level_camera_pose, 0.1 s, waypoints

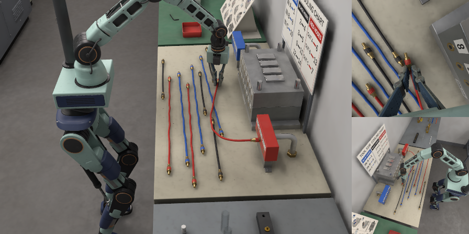R 169 1065 1639, 3 100 6, 97 -2 -23, 9. Base. Camera 1095, -2 61 79, 100 3 0
R542766660503600506597498477009 B500500500

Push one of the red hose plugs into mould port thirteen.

R542756657503600507595499467000 B501500500
